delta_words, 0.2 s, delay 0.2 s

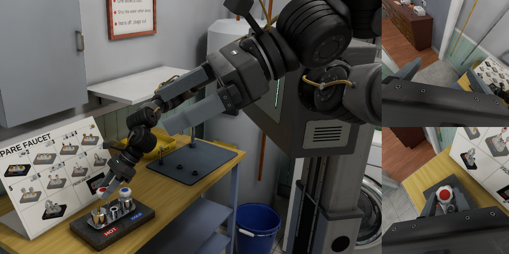R -266 620 967, -58 75 -32, -49 0 87, 40. L -23 150 446, -87 48 -9, -12 -4 99, 110. Base. Camera 758, 1 37 93, 100 -2 0

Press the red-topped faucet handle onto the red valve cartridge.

R left 12 down 13 near 21 close 10 L near 1 B500500500
